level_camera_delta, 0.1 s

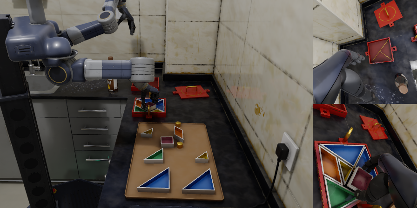R -36 628 1254, 1 100 -1, 72 0 70, 52, tips 16 12 125, 24 79 125, 7 79 125, -10 43 56, -22 42 51. L -202 302 1629, -34 93 -16, -84 -38 -39, 96, tips 15 12 123, 21 -106 124, 4 -106 125, -13 -107 122, -28 -104 102. Base. Camera 684, 0 45 89, 100 0 0

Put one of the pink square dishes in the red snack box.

R500509500500500500485t500513499i499494500m500494499r500500500l501500500 L500500500 B500500500
